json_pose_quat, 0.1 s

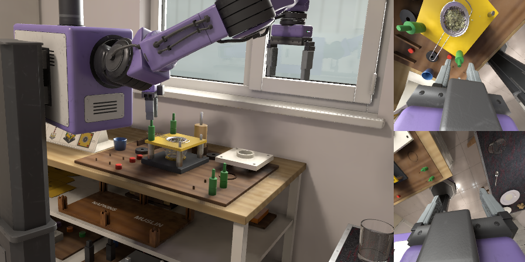R 450 -400 419, 0 0 -100, 0 -100 0, 94. L 447 172 203, 2 -3 -100, -79 -61 0, 40. Base. Camera -449 -992 515, 68 69 -24, 72 -69 4
{"right": {"position": [0.450, -0.400, 0.419], "rotation": [0.001, 1.000, 0.000, 0.001], "gripper": 0.094}, "left": {"position": [0.447, 0.172, 0.203], "rotation": [0.006, 0.896, -0.443, 0.016], "gripper": 0.040}, "base": [0.000, 0.000, 0.000]}

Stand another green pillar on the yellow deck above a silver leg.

{"left": {"position": [0.447, 0.172, 0.236]}}
